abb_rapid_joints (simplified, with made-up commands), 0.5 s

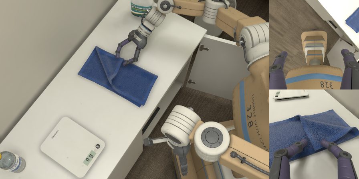R joints 4 54 12 72 -58 10 122, 456 -493 759, 72 42 -56, 48 -87 -4, 32, tips 0 -24 146, 0 24 147. L joints 156 -18 -144 67 4 85 -46, 362 -8 1111, -7 0 -100, 0 -100 0, 126, tips 0 75 146, 0 -74 147. Torso joints 412. Camera 490 146 1996, -5 -37 -93, -98 20 -3
T_ROB_R: MoveAbsJ [3.7,53.7,12.1,72.3,-58.3,9.9,122.0], v10, fine, tool0;
T_ROB_R: g_MoveTo 31.8;
T_ROB_R: Set_thumb [0.0,-24.4,146.1];
T_ROB_R: Set_index [0.0,24.0,146.9];
T_ROB_L: MoveAbsJ [156.5,-18.2,-143.7,66.8,4.3,84.6,-45.7], v10, fine, tool0;
T_ROB_L: g_MoveTo 126.1;
T_ROB_L: Set_thumb [0.0,74.6,146.0];
T_ROB_L: Set_index [0.0,-74.1,146.5];
Set_torso [412.4];

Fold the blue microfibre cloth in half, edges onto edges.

T_ROB_R: MoveAbsJ [2.4,52.8,12.5,73.8,-56.4,8.2,120.8], v20, fine, tool0;
T_ROB_R: g_MoveTo 32.4;
T_ROB_R: Set_thumb [0.0,-24.7,146.1];
T_ROB_R: Set_index [0.0,24.3,147.0];
T_ROB_L: MoveAbsJ [156.4,-18.3,-143.7,66.7,4.3,84.6,-45.7], v10, fine, tool0;
